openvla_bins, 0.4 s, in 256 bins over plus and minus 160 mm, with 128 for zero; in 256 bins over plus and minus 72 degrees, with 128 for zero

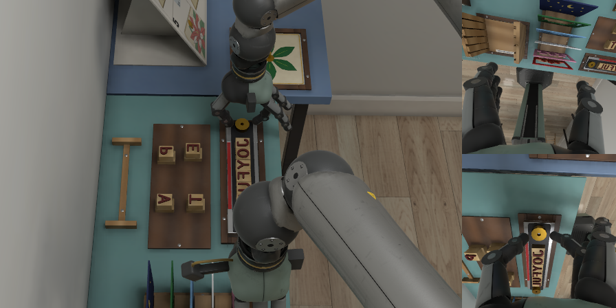R 23 -66 1444, -6 54 84, 99 -8 12, 35, tips 0 -26 144, 23 91 138, 0 26 146, -23 84 143. L 30 196 1026, -5 55 84, -9 -83 54, 126, tips 0 76 145, 23 -74 147, 0 -74 147, -23 -74 147. Base. Camera 1214, 5 -55 -84

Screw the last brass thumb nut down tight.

131 102 89 128 128 128 101 128 124 128 128 133 124 128 131 128 128 136 122 128 128 128 128 128 128 255 128 128 128 128 128 128 128 128 128 128 128 128 128 128 128
